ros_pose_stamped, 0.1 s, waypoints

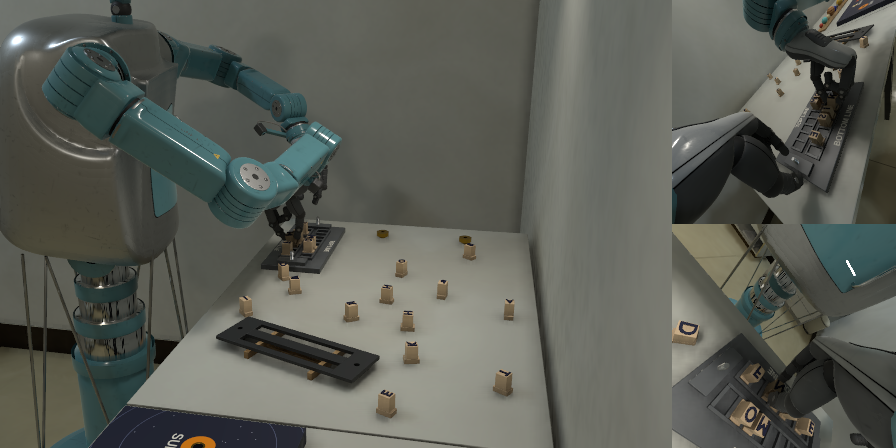R 381 57 48, 18 17 -97, -96 26 -13, 6, tips 15 31 124, 16 58 125, 7 44 64. L 419 217 83, -9 -10 -99, -71 70 0, 19, tips 16 -23 124, 16 -71 126, 6 -44 74. Base. Camera 460 -1396 564, 1 95 -32, 100 -2 0
right_pose: {position: {x: 0.3811, y: 0.0566, z: 0.0476}, orientation: {x: -0.607, y: 0.785, z: 0.011, w: 0.125}}
right_gripper: {position: 0.0057}
right_thumb: {thumb_x: 0.0153, thumb_y: 0.0306, thumb_z: 0.1238}
right_index: {index_x: 0.0158, index_y: 0.0583, index_z: 0.1254}
right_middle: {middle_x: 0.0067, middle_y: 0.0443, middle_z: 0.0636}
left_pose: {position: {x: 0.4188, y: 0.2165, z: 0.0829}, orientation: {x: 0.386, y: -0.920, z: 0.027, w: 0.060}}
left_gripper: {position: 0.0189}
left_thumb: {thumb_x: 0.0156, thumb_y: -0.0233, thumb_z: 0.1244}
left_index: {index_x: 0.0156, index_y: -0.0706, index_z: 0.1257}
left_middle: {middle_x: 0.0061, middle_y: -0.0437, middle_z: 0.0741}
base: {forward: 0.0000, left: 0.0000, turn_left: 0.000}

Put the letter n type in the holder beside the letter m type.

right_pose: {position: {x: 0.3831, y: 0.0585, z: 0.0436}, orientation: {x: -0.611, y: 0.790, z: 0.006, w: 0.050}}
right_gripper: {position: 0.0000}
right_thumb: {thumb_x: 0.0170, thumb_y: 0.0439, thumb_z: 0.1200}
right_index: {index_x: 0.0178, index_y: 0.0469, index_z: 0.1210}
right_middle: {middle_x: 0.0066, middle_y: 0.0442, middle_z: 0.0634}
left_pose: {position: {x: 0.4181, y: 0.2159, z: 0.0829}, orientation: {x: 0.393, y: -0.917, z: 0.026, w: 0.061}}
left_gripper: {position: 0.0198}
left_thumb: {thumb_x: 0.0155, thumb_y: -0.0234, thumb_z: 0.1244}
left_index: {index_x: 0.0155, index_y: -0.0704, index_z: 0.1256}
left_middle: {middle_x: 0.0057, middle_y: -0.0440, middle_z: 0.0734}
base: {forward: 0.0007, left: -0.0002, turn_left: 0.000}
